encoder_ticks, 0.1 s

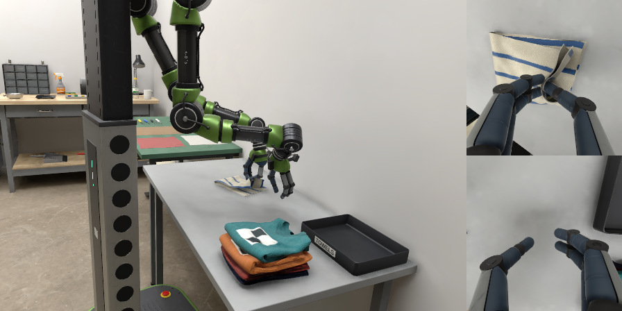R joints 34 -7 94 39 -101 57, 398 -335 908, 18 0 -98, -3 -100 -1, 32, tips 0 -25 145, 12 24 146, -12 24 146. L joints -35 21 54 16 -61 128, 479 -50 859, -6 34 -94, 15 -93 -34, 0, tips 0 7 143, 12 -8 145, -12 -8 145. Torso joints 818. Base. Camera -447 -1231 1372, 55 79 -27, 83 -56 5
2434,1967,3119,2495,898,2696,32,0,-25,145,12,24,146,-12,24,146,1650,2285,2657,2236,1353,3500,0,0,7,143,12,-8,145,-12,-8,145,818,0,0,2048

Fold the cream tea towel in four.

2434,1967,3119,2496,897,2696,32,0,-24,145,12,23,146,-12,24,147,1643,2308,2600,2236,1383,3499,0,0,2,141,12,-4,143,-12,-3,143,818,0,0,2048
